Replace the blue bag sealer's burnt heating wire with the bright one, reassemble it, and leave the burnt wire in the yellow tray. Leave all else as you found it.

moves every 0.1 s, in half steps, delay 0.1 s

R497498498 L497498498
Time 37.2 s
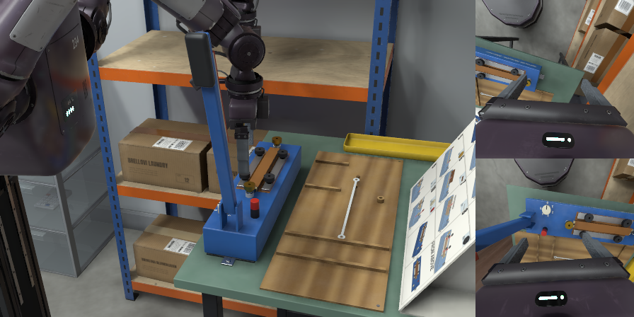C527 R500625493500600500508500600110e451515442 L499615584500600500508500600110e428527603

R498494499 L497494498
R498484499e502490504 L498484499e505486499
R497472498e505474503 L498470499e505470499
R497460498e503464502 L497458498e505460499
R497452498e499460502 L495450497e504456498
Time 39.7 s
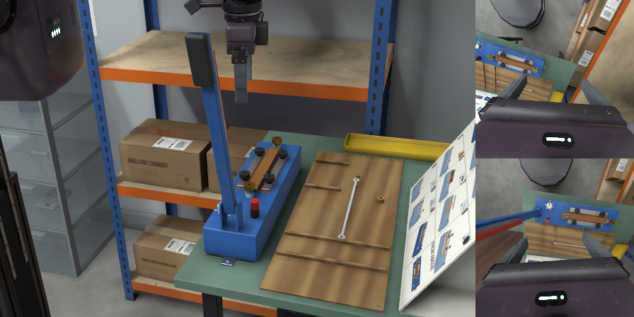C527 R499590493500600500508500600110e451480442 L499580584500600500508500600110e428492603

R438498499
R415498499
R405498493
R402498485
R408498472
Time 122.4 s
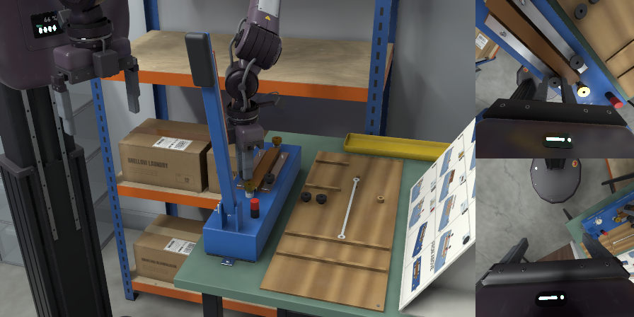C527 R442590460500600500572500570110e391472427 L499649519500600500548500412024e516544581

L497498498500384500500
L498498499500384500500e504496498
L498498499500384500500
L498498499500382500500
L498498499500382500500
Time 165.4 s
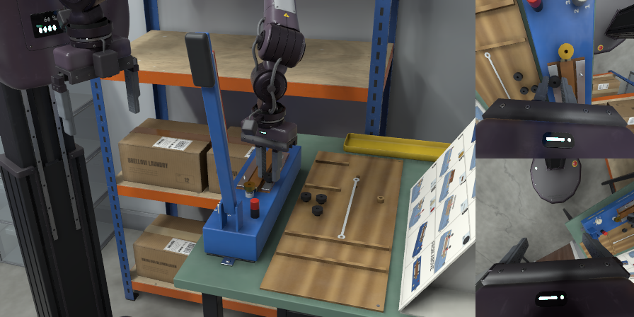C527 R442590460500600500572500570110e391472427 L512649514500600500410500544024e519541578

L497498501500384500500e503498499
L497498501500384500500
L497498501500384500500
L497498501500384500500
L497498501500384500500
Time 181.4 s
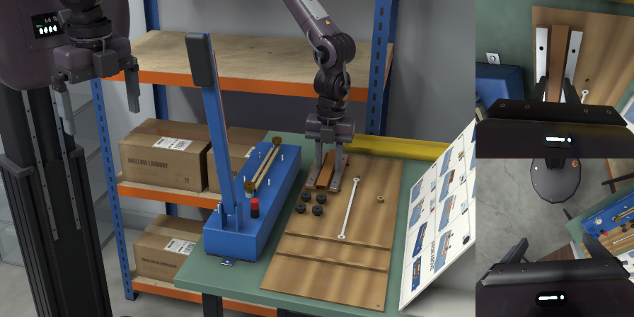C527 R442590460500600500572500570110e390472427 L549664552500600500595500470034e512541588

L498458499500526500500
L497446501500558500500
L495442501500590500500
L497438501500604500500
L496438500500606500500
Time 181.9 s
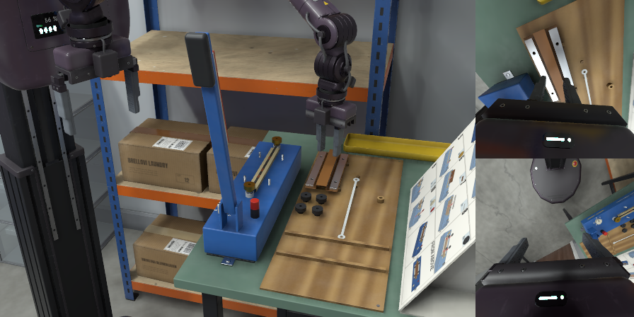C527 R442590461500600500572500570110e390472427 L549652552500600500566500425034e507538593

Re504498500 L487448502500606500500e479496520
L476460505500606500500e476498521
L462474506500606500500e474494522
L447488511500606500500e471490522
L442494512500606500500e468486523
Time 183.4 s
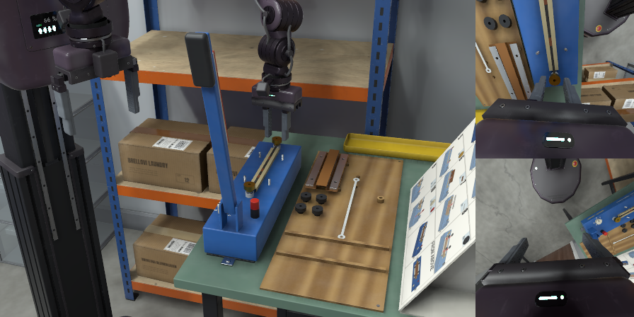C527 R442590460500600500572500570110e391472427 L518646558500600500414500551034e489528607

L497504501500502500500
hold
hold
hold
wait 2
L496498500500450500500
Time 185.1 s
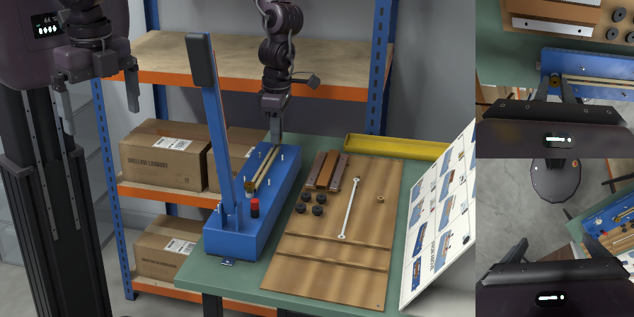C527 R442590461500600500572500570110e390472427 L518648558500600500482500402023e487532608

L497498501501384498500
L497498501500384500500e494512503
L497498501500384500500
L497498501500384500500e493516505
L497498501500384500500
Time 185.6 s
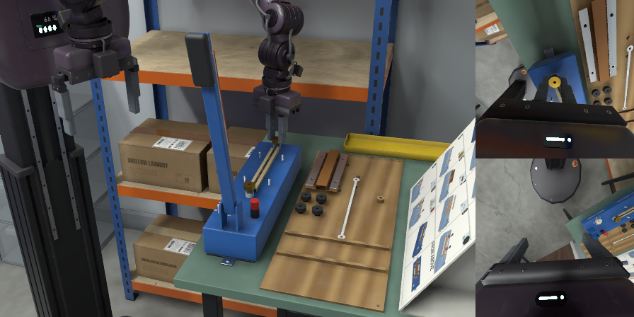C527 R442590460500600500572500570110e391472427 L518648558500600500581500441023e485535609

L497498501500384500500e493514505
L497498501500384500500
L497498501500384500500e493518500
L497498501500384500500
L497498501500384500500e488520505
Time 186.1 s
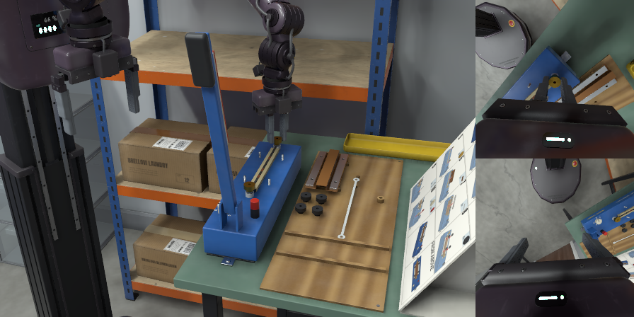C527 R442590460500600500572500570110e391472427 L518648558500600500588500547023e482539610

L496498500500384500500
L497498501500384500500e492516502
L497498501500388500511e490520501
L497498501500406500500
L497498501500436500500
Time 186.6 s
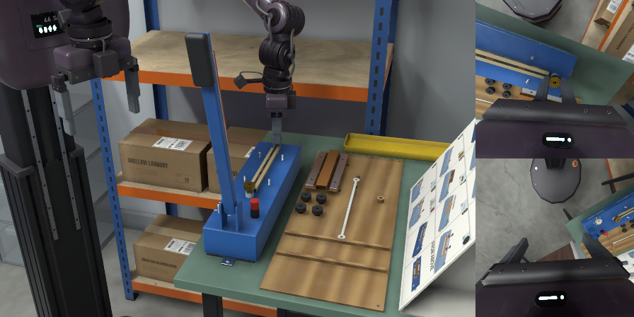C527 R442590460500600500572500570110e391472427 L518648558500600500496500600022e479545611

L497498501500490500500e500504500
L497498501500542500500e502498501
L497498498500582500500
L498498499500606500500e516482496
L498498499500614500500
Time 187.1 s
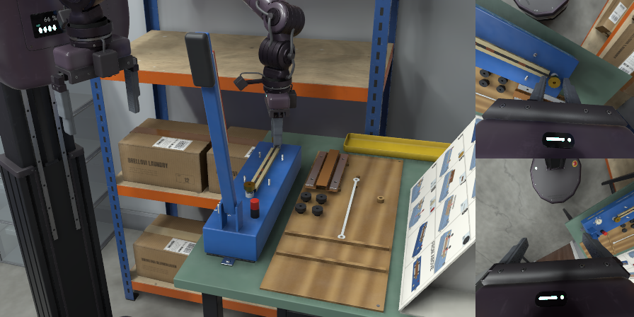C527 R442590461500600500572500570110e391472427 L518648558500600500504500600033e479544611

L498498499500616500500e513484498
L497498501500618500500
L497498501498616499500e509482496
L496498500500616500500e510486499
L497498501500616500500
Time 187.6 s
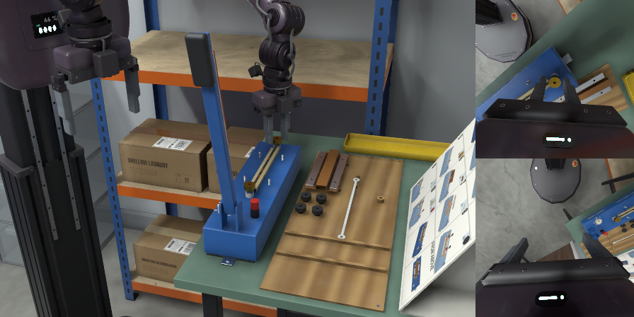C527 R442590460500600500572500570110e391472427 L518648558500600500591500540033e482539610

L497498501500616500500e510486494
L498498499500616500500
L498498499500616500500e509492496
L497498501498616499500
L497498501498616499500
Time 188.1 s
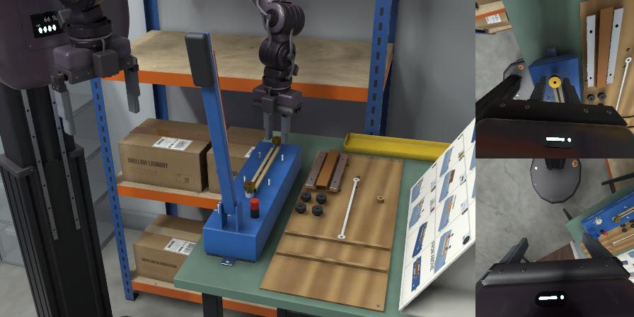C527 R442590460500600500572500570110e391472427 L518648558499600501576501435033e485536609

L496498500501616498500e509490496
L498498499500616500500
L498498499500616500500
L497500501500616500500e506494497
L497498501500616500500
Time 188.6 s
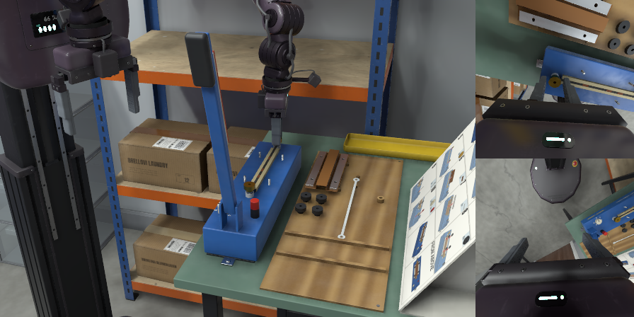C527 R442590460500600500572500570110e391472427 L518647558500600500475500403033e488532608

L497498501498616499500
L496498500498616499500e508490493
L498498499500616500500
L497498501500616500480e507496495
L497498501500616500500
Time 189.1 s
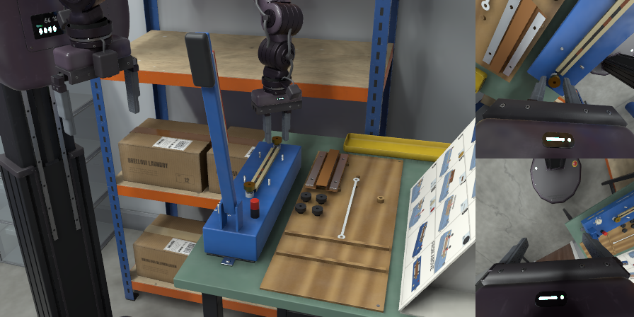C527 R442590461500600500572500570110e390472427 L518648558500600500402500481033e489529606

L497498501500608500500
L497500501500566500500e503498499
L498498499500522500500
L497498501
hold
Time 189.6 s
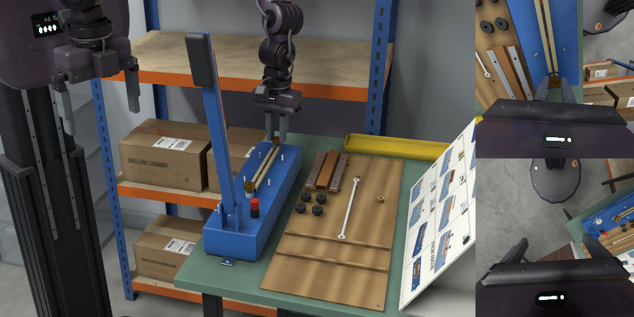C527 R442590460500600500572500570110e391472427 L518648558500600500415500553022e490528606

hold
hold
L497498501500450500500
L497498501500400500500
L497498501500386500500e493514505
L497498501500384500500
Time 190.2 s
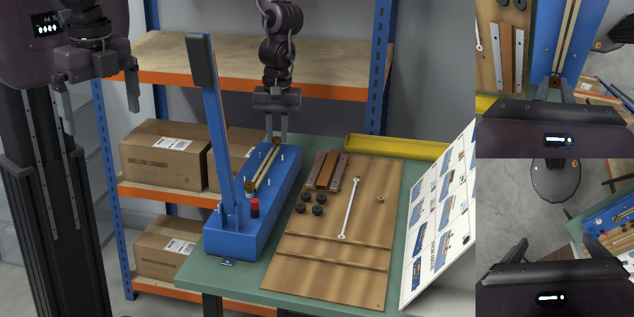C527 R442590460500600500572500570110e391472427 L518648558500600500400500507022e490528606

L497498501500382500500
L497498501500384500500e499510502
L497498501500384500500
L497498501500384500500e496512502
L497498501500384500500
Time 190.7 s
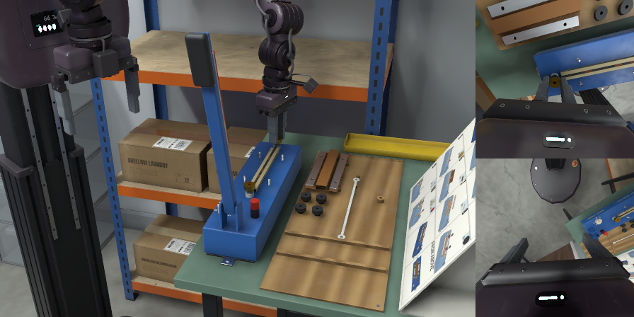C527 R442590460500600500572500570110e391472427 L518647558500600500451500413022e488531607

L497498501500384500500e493516505
L496498500500384500500
L496498500500384500500
L496498500500384500500e497514505
L496498500500384500500
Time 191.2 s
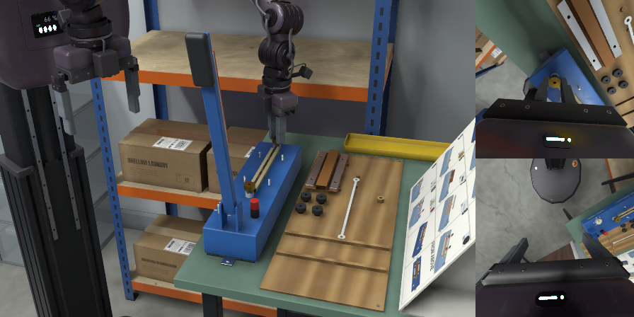C527 R442590461500600500572500570110e391472427 L518647558500600500557500418022e486534609

L496498500500384500500e494514503
L496498500500384500500
L496498500500384500500e496514500
L496498500500384500500e490518506
L497498501500384500500
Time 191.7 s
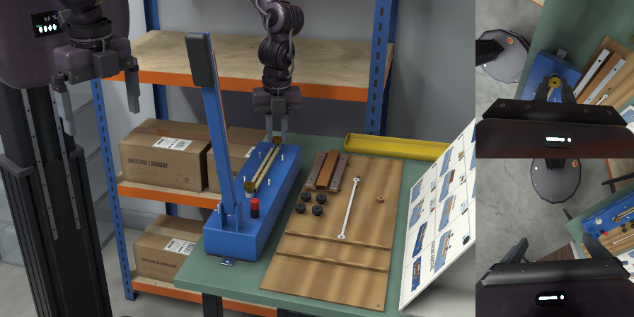C527 R442590460500600500572500570110e391472427 L518647558500600500599500516022e483537610

L497498501500384500500e493520500
L497498501500384500500
L497498501500384500500e492518502
L497498501500384500500
L497498501500388500511e490520501
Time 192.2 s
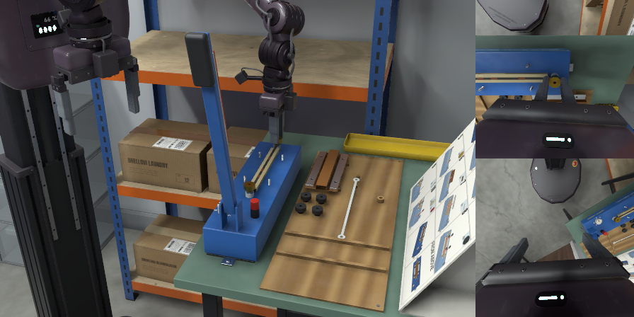C527 R442590460500600500572500570110e391472427 L518647558500600500528500596022e480542611

L497498501500406500500
L497498501500434500500
L497498501500490500500
L498498499500544500500e504496500
L498498499498582499500
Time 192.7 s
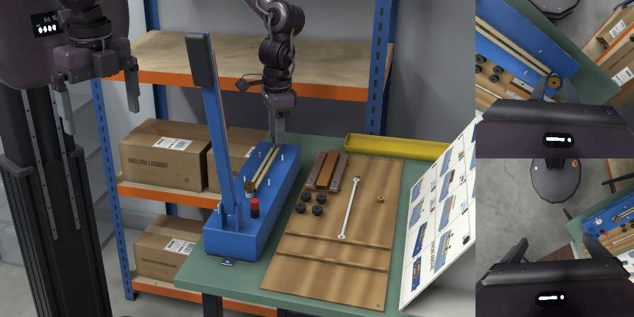C527 R442590461500600500572500570110e391472427 L518647558499600500479500598033e478545611

L498498499498606499500e510482499
L497498501500614500500e514484496
L497498501500616500500
L498498499501616498500e515484495
L497498498501616498500
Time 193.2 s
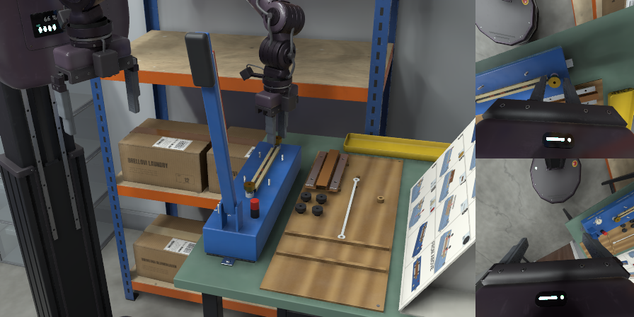C527 R442590460500600500572500570110e391472427 L518647558500600500573500569033e481541610

L498498499500616500500e512488495
L497498501500616500500
L497498501500616500500e511486497
L496498500500616500500
L498498499500616500500e510488494
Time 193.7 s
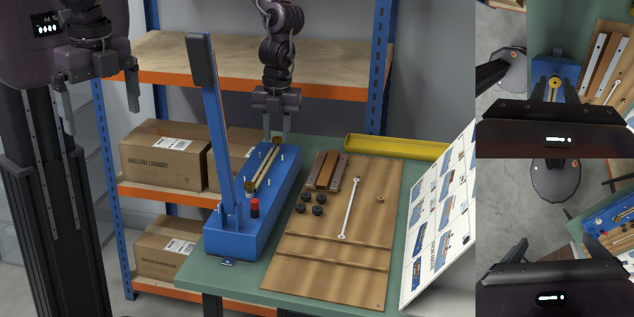C527 R442590461500600500572500570110e391472427 L518647558500600500593500464033e484537609

L497498501500616500500
L497498501498616499500e508492498
L497500501500616500500
L497498501500616500500
L497498501500616500500e506492497
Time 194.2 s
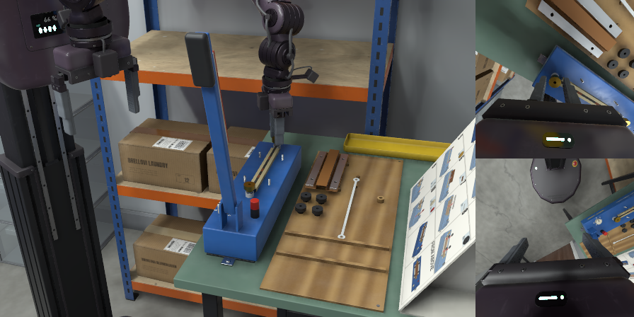C527 R442590461500600500572500570110e391472427 L518647558500600500508500400033e486533608

L498498499498616499500
L497498501498616499500
L497498501500616500500e506492497
L497498501500616500500
L498498499500616500500
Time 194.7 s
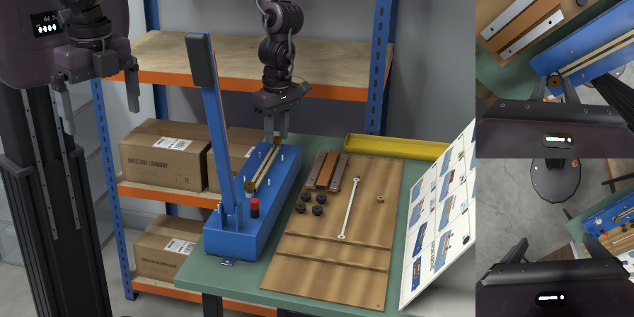C527 R442590460500600500572500570110e391472427 L518647558500600500414500449033e488530607

L498500499500616500480e506492497
L498498499500616500500
L497498501500608500500
L496498500500566500500
L497498501498522499500e497504501
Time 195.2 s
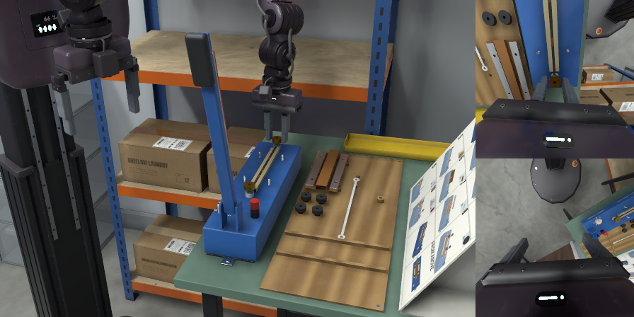C527 R442590460500600500572500570110e391472427 L518647558500600500413500549024e490528606

L497498501
hold
hold
hold
L497498501500450500500
L497498501500400500500
